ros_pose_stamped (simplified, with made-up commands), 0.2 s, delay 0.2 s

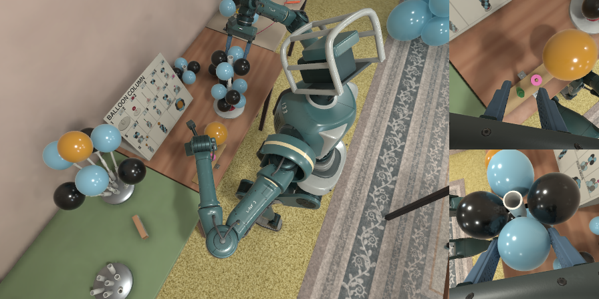R 413 -171 300, 0 51 -86, 100 0 0, 70. L 363 235 181, 27 -32 -91, -77 -64 0, 39. Base. Camera 54 639 1144, 21 -41 -89, -89 -46 0
right_pose: {position: {x: 0.4125, y: -0.1713, z: 0.2997}, orientation: {x: -0.681, y: -0.683, z: -0.184, w: 0.187}}
right_gripper: {position: 0.0702}
left_pose: {position: {x: 0.3631, y: 0.2354, z: 0.1814}, orientation: {x: 0.885, y: -0.412, z: 0.195, w: 0.091}}
left_gripper: {position: 0.0394}
base: {forward: 0.0000, left: 0.0000, turn_left: 0.000}

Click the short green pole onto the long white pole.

right_pose: {position: {x: 0.4134, y: -0.1708, z: 0.2902}, orientation: {x: -0.682, y: -0.683, z: -0.184, w: 0.187}}
right_gripper: {position: 0.0682}
left_pose: {position: {x: 0.3631, y: 0.2355, z: 0.1663}, orientation: {x: 0.885, y: -0.412, z: 0.195, w: 0.091}}
base: {forward: -0.0001, left: 0.0000, turn_left: 0.000}
